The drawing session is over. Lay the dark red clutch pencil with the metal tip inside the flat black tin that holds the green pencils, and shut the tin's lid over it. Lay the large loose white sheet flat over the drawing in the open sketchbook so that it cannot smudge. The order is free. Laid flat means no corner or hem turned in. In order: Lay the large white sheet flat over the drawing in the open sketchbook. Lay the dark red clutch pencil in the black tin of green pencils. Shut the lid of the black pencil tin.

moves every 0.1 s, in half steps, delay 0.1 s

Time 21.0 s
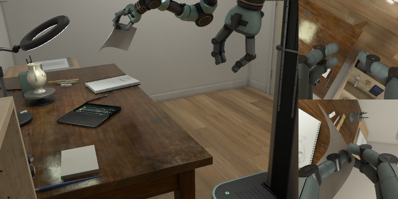C520 R458537622425549544459413528000t500492645i512506645m488506645e565533638 L548548437477594526561534429030t500524646i512477646m488477646e635524414

R466474568504542501500
R467476566504538501500
R469478559502534501500
R477482547502526501500
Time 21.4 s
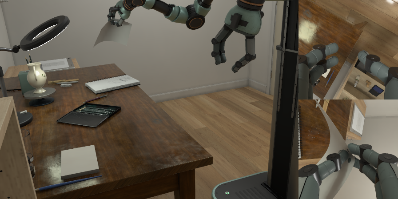C520 R451532637441548565468412536000t500492645i512506645m488506645e553534628 L548548437477594526561534429030t500524646i512477646m488477646e635524414

R486488528500518500500
R495492514
hold
hold
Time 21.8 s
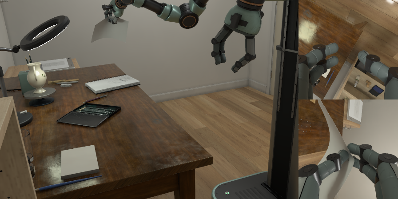C520 R447530643451548573474412540000t500492645i512506645m488506645e546532623 L548548437477594526561534429030t500524646i512477646m488477646e635524414

R502498501502500501500
hold
R502500500500500500500
hold
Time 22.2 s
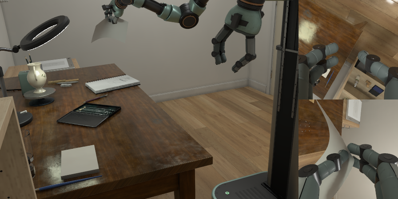C520 R447529644451547573474411539000t500492645i512506645m488506645e546532623 L548548437477594526561534429030t500524646i512477646m488477646e635524414

hold
hold
hold
R502498501
